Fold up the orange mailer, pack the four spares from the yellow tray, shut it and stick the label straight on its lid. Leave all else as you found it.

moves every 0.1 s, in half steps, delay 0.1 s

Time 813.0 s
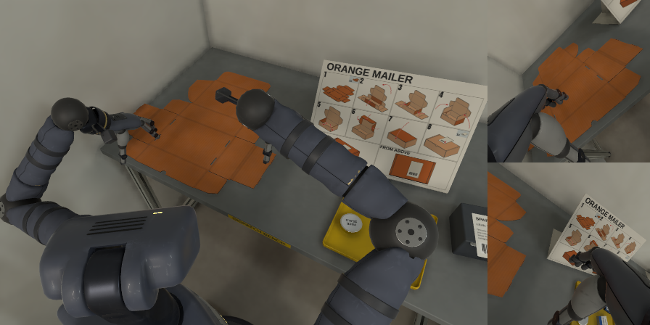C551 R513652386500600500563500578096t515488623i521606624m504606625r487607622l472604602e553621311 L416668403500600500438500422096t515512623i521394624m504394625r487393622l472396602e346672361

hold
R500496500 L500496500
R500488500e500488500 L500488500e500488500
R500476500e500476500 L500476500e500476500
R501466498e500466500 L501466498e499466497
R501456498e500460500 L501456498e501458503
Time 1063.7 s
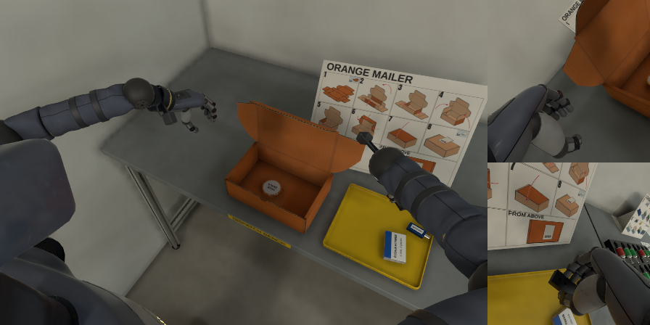C551 R585682365500600500593500536021t516531623i520568625m504567625r487565621l473565609e571604280 L459666422514598511422518440040t515480624i521425625m504426625r487425622l473423610e359624372

R405476477500464500500e509476475
R405478477500464500500e506478481
R404480484500462500500t499513496i500490498e504480484
R404482493500464500500e498486499
R405488514499470502500e488492525
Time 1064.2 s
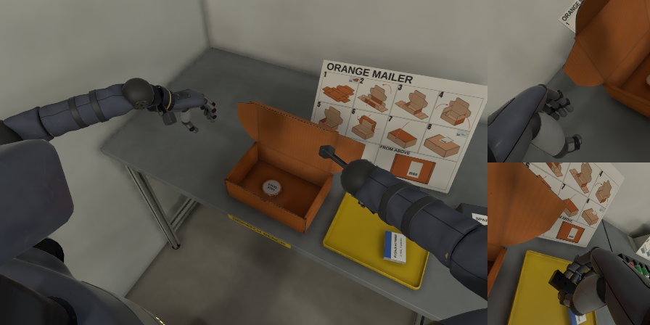C551 R562677360501600500578500563021t515531623i520567625m504567625r487565621l473565609e573599275 L459666422514598511422518440040t515480624i521425625m504426625r487425622l473423610e359624372

R408492538499476502500e476496551
R413496559499480502500e465500568
R417500568499484502500e458502573
R419500572500486500500e453504572
R425504570502486501500e451508569
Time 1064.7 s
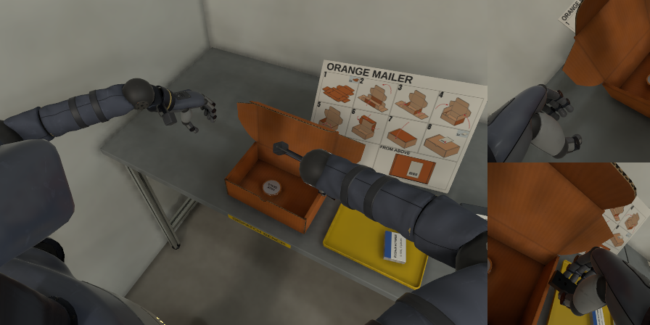C551 R539675371500600499562501578021t515531623i521567625m504567625r487565621l473565609e566598288 L459666422514598511422518440040t515480624i521425625m504426625r487425622l473423610e359624372

R433528559502488501500e453524561
R448556544500490500500e459540550
R472582526e468550537
R492592510e481554522
R500584500e491554509
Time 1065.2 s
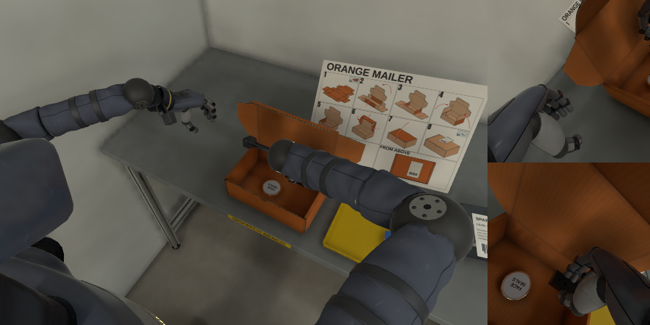C551 R523686385500600499554501584021t515531623i521567625m504567625r487565621l473565609e554606304 L459666422514598511422518440040t515480624i521425625m504426625r487425622l473423610e359624372

R501566498e493544505
R501548498e494532503
R501534498e494520503
R499520497e497510501
R500506500
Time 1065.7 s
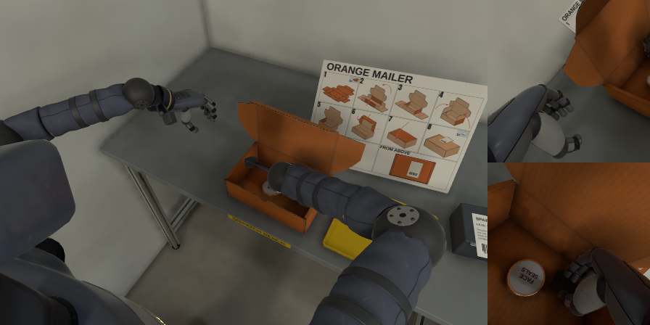C551 R523702385500600499554501584021t515531623i521567625m504567625r487565621l473565609e552616306 L459666422514598511422518440040t515480624i521425625m504426625r487425622l473423610e359624372

hold
hold
hold
hold
Rt500512497i500492498m501498500
Rt500510497i500493498
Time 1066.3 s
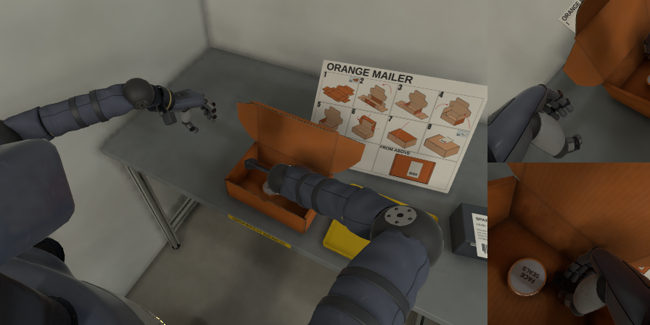C551 R523703385500600499554501584021t515531624i521567625m504567625r487566621l473565609e551616306 L459666422514598511422518440040t515480624i521425625m504426625r487425622l473423610e359624372

Rt500507498i500495499m500499500r500499500
Rt500503500i500498500
Rt500499500i500501500m499501500r500501500l500501500
Rt500499500i500502500m500502500r500502500l500502500
hold
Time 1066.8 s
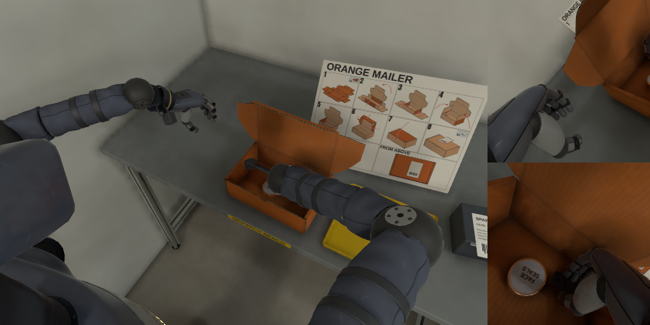C551 R523703385500600499554501584024t515529624i521568626m504568625r487566621l473565609e551616306 L459666422514598511422518440040t515480624i521425625m504426625r487425622l473423610e359624372

hold
Rt500497500i500503500m500502500r500503500l500504500
Rr500503500
Rt500496500r500504500l500505500
Rt500496500m500501500l500505500
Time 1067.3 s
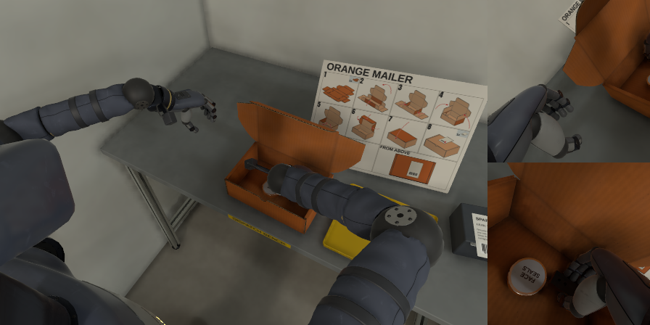C551 R523703385500600499554501584030t515526624i521572626m504571625r487570621l473570609e551616306 L459666422514598511422518440040t515480624i521425625m504426625r487425622l473423610e359624372

hold
hold
R500494500
R500470500
R500438500t501499500
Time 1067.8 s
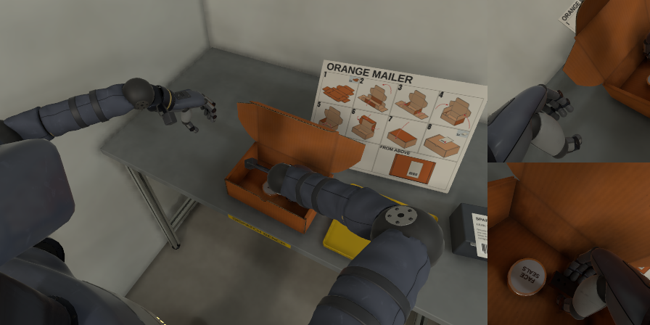C551 R523702385500600499554501584034t514523624i521572626m504571625r487572621l473574609e551616306 L459666422514598511422518440040t515480624i521425625m504426625r487425622l473423610e359624372

R502412501e515444490 Le502500501
R505398496e514436487
R519402483500504500500e525434471
R538418464500506500500
R559450446500510500500
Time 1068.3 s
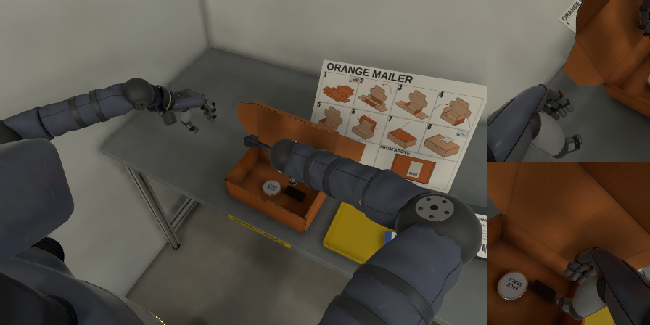C551 R526679383500600500556500583034t515522624i521572626m504571625r487572621l473574609e556603302 L459666422514598511422518440040t515480624i521425625m504426625r487425622l473423610e359624372

R576480432500514500500
R583500427500516500500e549488427
R583504427499514502500
R585504433497512501500
R591510443498510499500
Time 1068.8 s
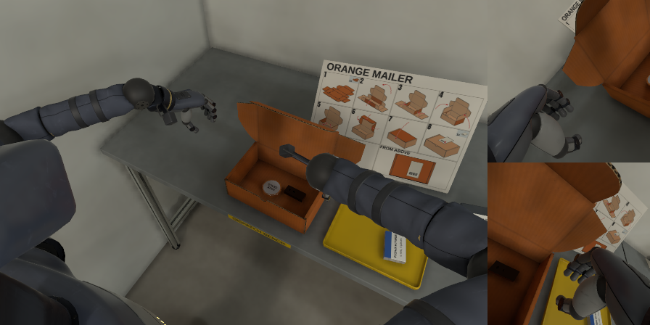C551 R546675364499600500565500576034t515522624i521572626m504571625r487572621l473574609e569597283 L459666422514598511422518440040t515480624i521425625m504426625r487425622l473423610e359624372

R598516458e529504431
R604520473500502500500
R606522485
R606524490
R607524493e508512473
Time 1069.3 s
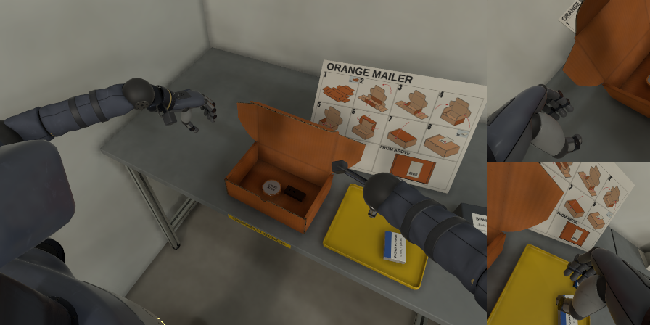C551 R573680356500600500568500573034t515522624i521572626m504571625r487572621l473574609e576600266 L459666422514598511422518440040t515480624i521425625m504426625r487425622l473423610e359624372

R605524492500498500500m500501500r500501500e505510482
R601522491e504514489
R589520492e503516495
R555512496501500498500e501510498
R519504499
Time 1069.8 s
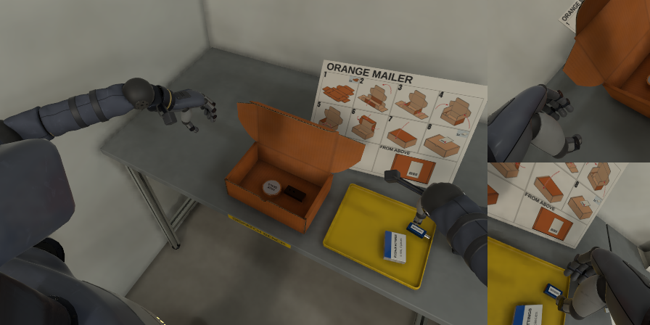C551 R598686353499600499567501574035t515522624i521572626m504572625r487573621l473574609e577604262 L459666422514598511422518440040t515480624i521425625m504426625r487425622l473423610e359624372

hold
hold
hold
hold
R499534497
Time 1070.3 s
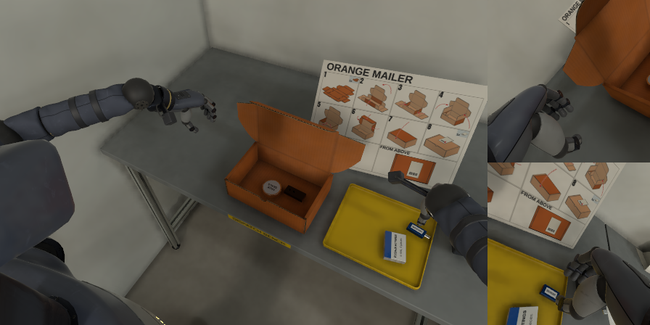C551 R599686353500600500567500574035t515522624i521572626m504572625r487573621l473574609e577604262 L459666422514598511422518440040t515480624i521425625m504426625r487425622l473423610e359624372

R498566495
R498572495e497530519
R500556500
R500542500
R498532499
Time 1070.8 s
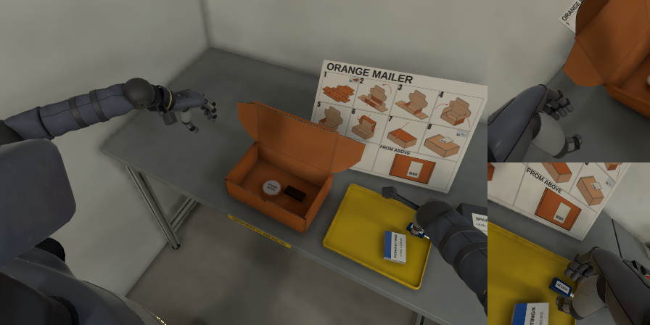C551 R599700353500600500567500574035t515522624i521572626m504572625r487573621l473574609e577610265 L459666422514598511422518440040t515480624i521425625m504426625r487425622l473423610e359624372

R500516500
R500506500
hold
Rt500503500i500496500m500496500r500496500l500496500
Ri500497500m500499500
Rt500508499i500495499m500498500
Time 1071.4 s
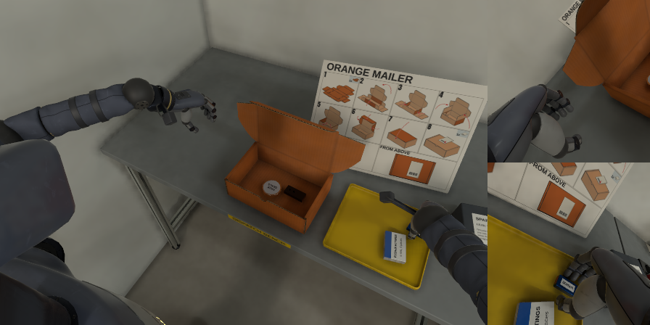C551 R599703353500600500567500574031t515524624i521569626m504570625r487570621l473572609e576613266 L459666422514598511422518440040t515480624i521425625m504426625r487425622l473423610e359624372

Rt501514497i500492498m500497499
Rt501515497i500491498m500495499
Rt501510498r500497500l499497500
Rt499492502i500503501m500501501r500496500l500496500
Rt500499500i500499500m500501500r500495500l500495500
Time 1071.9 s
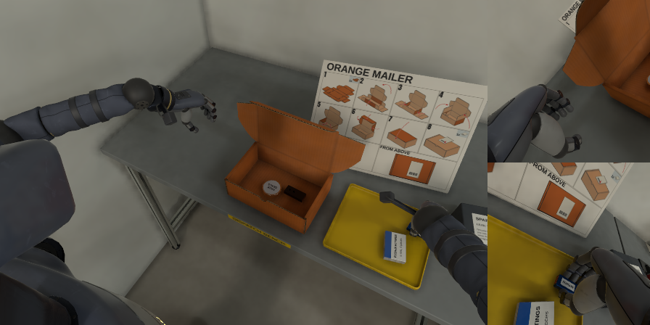C551 R599703353500600500567500574019t516533623i521566625m504567625r487568621l472569609e576613266 L459666422514598511422518440040t515480624i521425625m504426625r487425622l473423610e359624372

Rt501507498i500496499m500499500
Rt501515496i500491498m500495499r500499500l500499500
Rr500497500l500498500
Ri499491498r500497499
Rt501512497m500496499l500498500
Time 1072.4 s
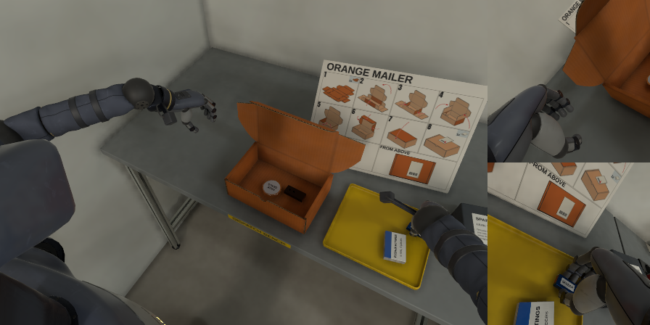C551 R599703353500600500567500574018t516533623i521565625m504566625r487564622l473565609e576613266 L459666422514598511422518440040t515480624i521425625m504426625r487425622l473423610e359624372

Ri499490498r501497499l500498500
Rt501513496i500490497
Rt500514496
hold
hold
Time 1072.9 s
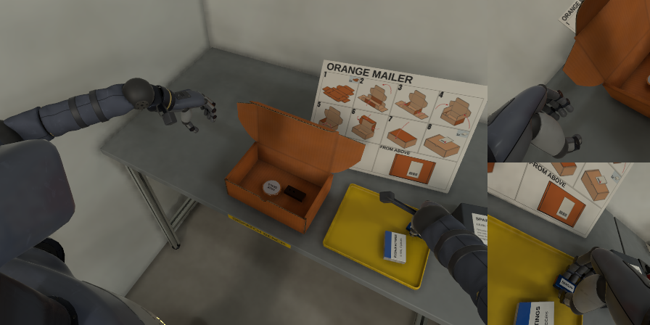C551 R599703353500600500567500574017t516532624i521564625m504565625r488563621l473562609e576613266 L459666422514598511422518440040t515480624i521425625m504426625r487425622l473423610e359624372

R500496500
R500482500
R500464500
R500444500
R501432498e503460481
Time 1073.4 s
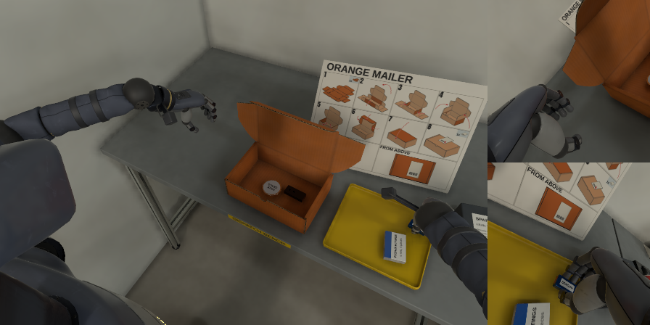C551 R599698353500600500567500574017t516532624i521564625m504565625r488563621l473562609e577611265 L459666422514598511422518440040t515480624i521425625m504426625r487425622l473423610e359624372

R498422499
R498424499
R500452500
R500482500
hold
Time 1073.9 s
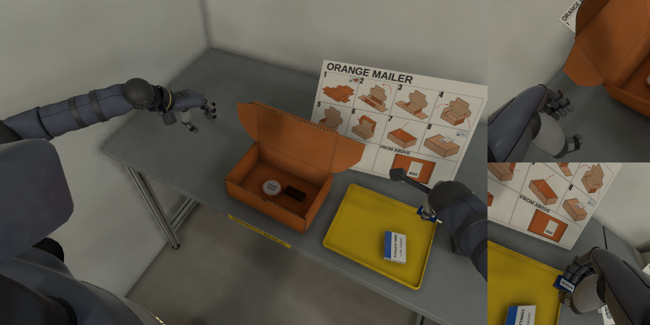C551 R599682353500600500567500574017t516532624i521564625m504565625r488563621l473562609e577603260 L459666422514598511422518440040t515480624i521425625m504426625r487425622l473423610e359624372

hold
R457494504500496500500
R414486507500494500500e497484505
R394482510500492500500
R394482510500492500500
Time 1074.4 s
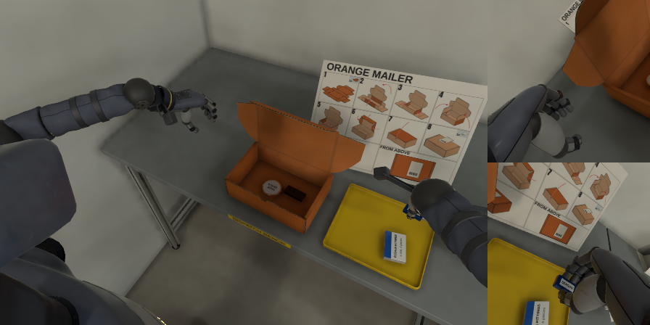C551 R588680354500600500565500576017t516532624i521564625m504565625r488563621l473562609e577601260 L459666422514598511422518440040t515480624i521425625m504426625r487425622l473423610e359624372

R394484510500492500500
R396484511500492500500e491486529
R396486511499492502500e487486541
R396486516499492502500e485486544
R396490523e480494557
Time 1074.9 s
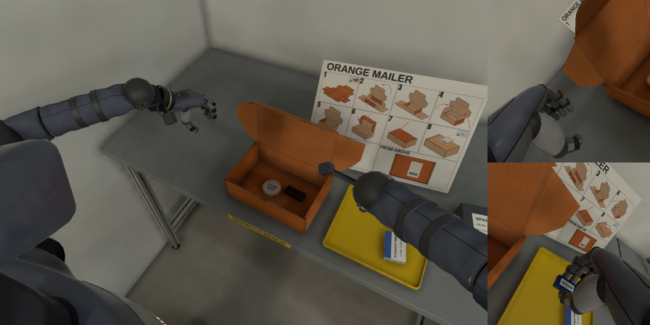C551 R560676357500600500559500580017t516532624i521564625m504565625r488563621l473562609e575598266 L459666422514598511422518440040t515480624i521425625m504426625r487425622l473423610e359624372

R398494533500496500500e470494570
R401498539500496500500
R403500543499494502500
R404500545
R407506545500496500500e447504580
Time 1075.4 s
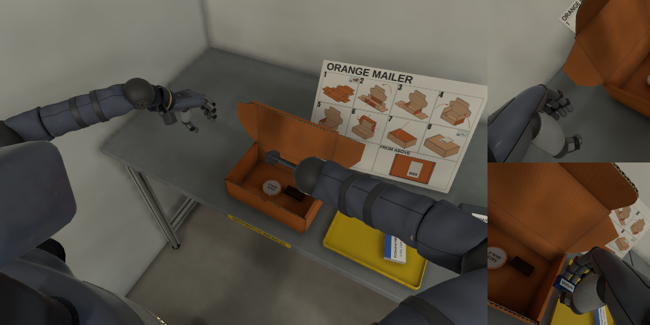C551 R533675367500600500556501583017t516532624i521564625m504565625r488563621l473562609e568597284 L459666422514598511422518440040t515480624i521425625m504426625r487425622l473423610e359625372

R418528537
R436554529500498500500
R464582516
R487592507e483556523
R501584498t500515495i499491498m501497499r500499500e489546512
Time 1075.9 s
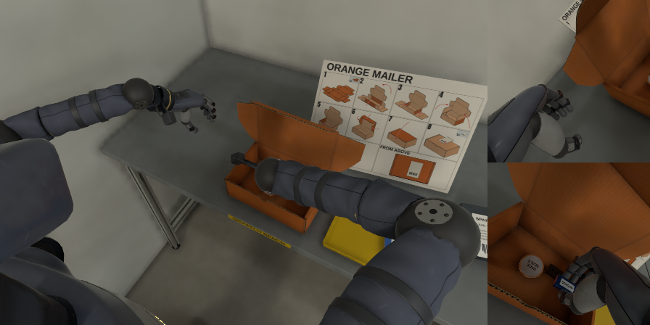C551 R517688375500600499554501584017t516532624i521564625m504565625r488563621l473562609e556605301 L459666423514598511422518440040t515480624i521425625m504426625r487425622l473423610e359624372

R501566498
R499550497
R500534500
R500518500
R501506498
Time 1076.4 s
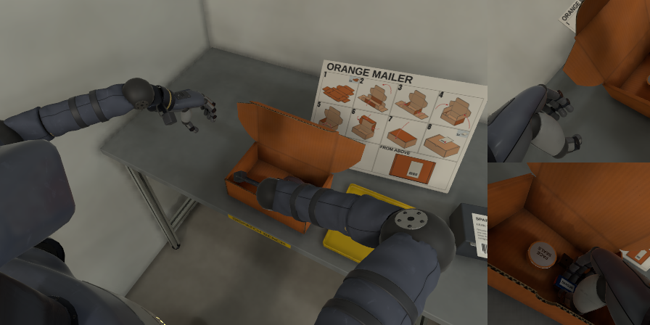C551 R517703375500600499554501584017t515532624i521564626m504565625r488563622l473562609e554615303 L459666422514598511422518440040t515480624i521425625m504426625r487425622l473423610e359624372

hold
hold
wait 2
Rt500511497i500493498
Rt500504499i500498499m500499500r500499500
Rt500499500i500501500m500501500r500501500l500501500
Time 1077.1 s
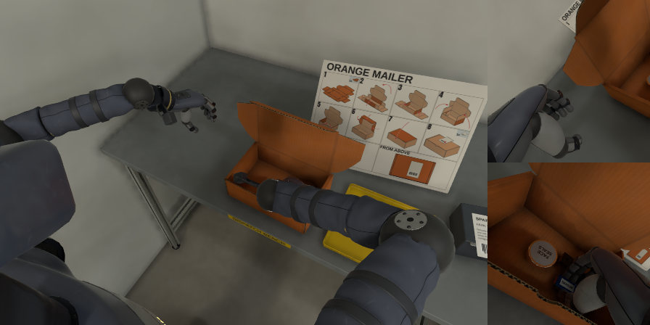C551 R517703375500600500554501584017t515532624i521564626m504565625r488563622l473562609e554616303 L459666422514598511422518440040t515480624i521425625m504426625r487425622l473423610e359624372

Rt500498500i500502500m500502500r500502500l500503500
Rt500497500i500503500m500503500r500504500l500504500
Rr500503500
Rt500498500m500501500r500503500l500503500
Rt500498500m500499500l500504500
